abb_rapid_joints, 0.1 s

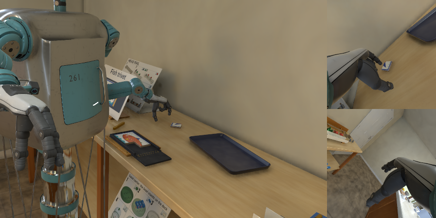R joints -21 61 39 134 36 -71 35, 411 -480 333, 36 -22 -91, 89 -21 40, 96, tips 15 -12 123, 21 106 124, 4 106 125. L joints -30 -5 51 126 7 -51 20, 177 557 77, 14 21 -97, -50 -83 -25, 45, tips 15 -5 124, 15 -88 125, 7 -43 74. Torso joints 438. Base. Camera 767 -804 572, -38 88 -29, 91 42 7
T_ROB_R: MoveAbsJ [-21.0,61.3,38.8,134.1,35.9,-70.8,35.3], vmax, fine, tool0;
T_ROB_R: g_MoveTo 96.0;
T_ROB_R: Set_thumb [15.1,-12.0,123.1];
T_ROB_R: Set_index [21.2,105.7,124.2];
T_ROB_R: Set_middle [4.1,106.3,125.3];
T_ROB_L: MoveAbsJ [-29.9,-4.6,51.0,126.3,7.0,-50.8,19.9], vmax, fine, tool0;
T_ROB_L: g_MoveTo 45.4;
T_ROB_L: Set_thumb [15.3,-5.3,124.4];
T_ROB_L: Set_index [15.2,-88.0,125.2];
T_ROB_L: Set_middle [6.6,-43.5,73.9];
Set_torso [438.4];
Set_base [0.0,0.0,0.0];

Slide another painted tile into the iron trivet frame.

T_ROB_R: MoveAbsJ [-21.0,61.2,38.6,134.0,35.7,-70.7,35.4], vmax, fine, tool0;
T_ROB_R: Set_thumb [15.0,-12.0,123.1];
T_ROB_R: Set_index [21.2,105.6,124.3];
T_ROB_L: MoveAbsJ [-23.6,2.8,50.6,122.2,0.1,-65.1,35.3], vmax, fine, tool0;
T_ROB_L: g_MoveTo 45.5;
T_ROB_L: Set_thumb [15.2,-5.4,124.4];
T_ROB_L: Set_middle [6.6,-43.6,73.4];
